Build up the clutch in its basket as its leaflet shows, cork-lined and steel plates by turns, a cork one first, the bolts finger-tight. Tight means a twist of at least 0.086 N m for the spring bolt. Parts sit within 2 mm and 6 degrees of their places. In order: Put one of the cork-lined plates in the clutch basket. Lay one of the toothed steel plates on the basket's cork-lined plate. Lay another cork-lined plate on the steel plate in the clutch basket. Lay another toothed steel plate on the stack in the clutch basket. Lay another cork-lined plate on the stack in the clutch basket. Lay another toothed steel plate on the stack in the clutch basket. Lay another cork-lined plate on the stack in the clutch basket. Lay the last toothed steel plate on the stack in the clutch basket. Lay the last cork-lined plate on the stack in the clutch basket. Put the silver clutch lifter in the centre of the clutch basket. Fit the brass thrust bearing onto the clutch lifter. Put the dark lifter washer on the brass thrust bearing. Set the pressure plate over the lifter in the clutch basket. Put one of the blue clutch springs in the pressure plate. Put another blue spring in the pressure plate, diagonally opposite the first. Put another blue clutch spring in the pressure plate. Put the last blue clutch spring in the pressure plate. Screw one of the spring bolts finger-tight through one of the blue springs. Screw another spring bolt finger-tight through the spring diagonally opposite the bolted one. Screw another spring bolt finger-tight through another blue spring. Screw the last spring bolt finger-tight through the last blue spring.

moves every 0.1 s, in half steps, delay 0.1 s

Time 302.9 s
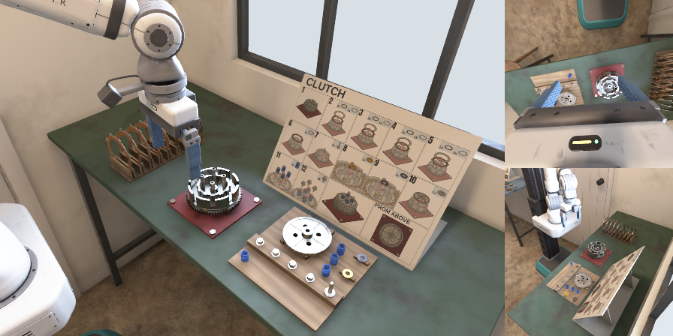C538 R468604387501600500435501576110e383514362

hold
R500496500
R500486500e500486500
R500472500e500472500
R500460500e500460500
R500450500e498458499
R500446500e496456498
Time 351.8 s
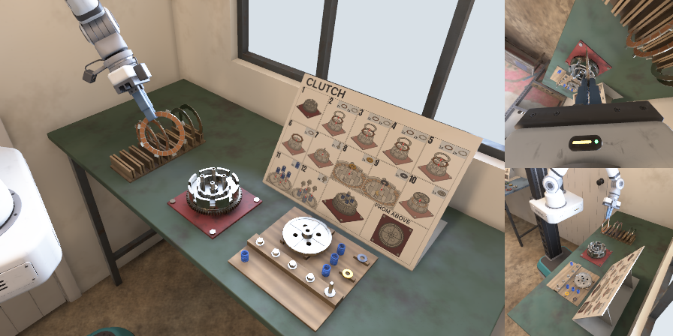C538 R443620449548582467498538593002e399495418

R516506479462430503500
R516504474461430504500
R517504472462430503500
R522508470461430500500
R530514467461430494500
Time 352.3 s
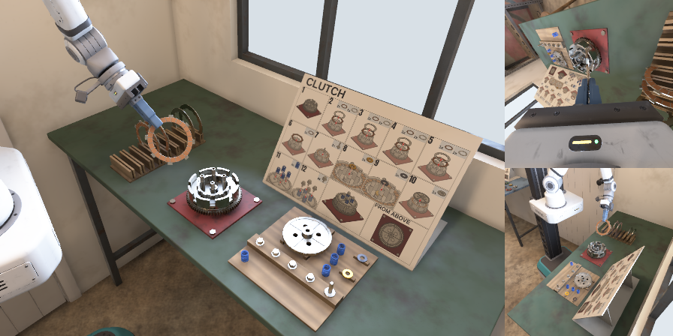C538 R447622443564573477448564557002e398495418

R546528455461438474500
R560544448466446454500
R567554453478460442500
R566556460489472440500
R555548465497480448500
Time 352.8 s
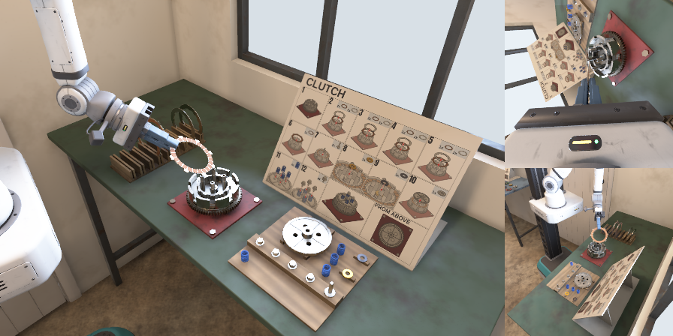C538 R460630432588547494453588505002e407509433

R541536472499486458500
R523522484501492474500
hold
R501500498
hold
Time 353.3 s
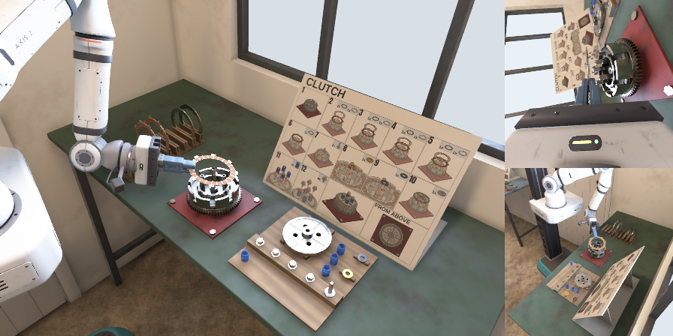C538 R469639426598519504481598500002e421538447

hold
R501504498
R500510500
R500520500
R502530501
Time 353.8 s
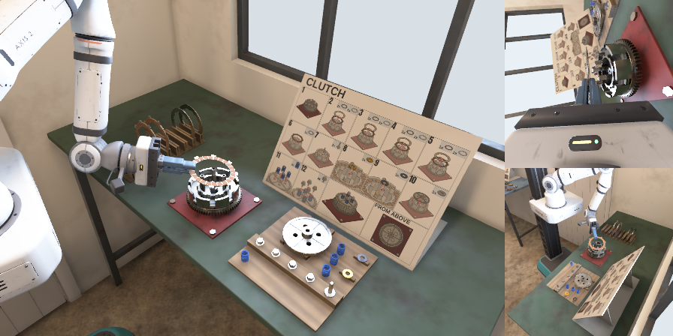C538 R469639426598519504481598500002e422538447

R500534500
R500532500
R500524500
R500516500500500500510
R500508500500500500507
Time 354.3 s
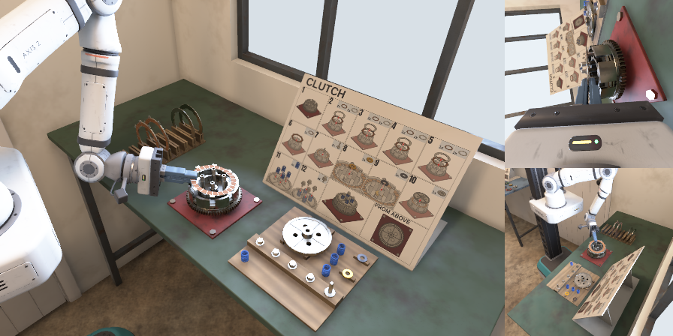C538 R469647426598519504481598500002e423547450

hold
hold
hold
R496498500
R489496500
R478494499
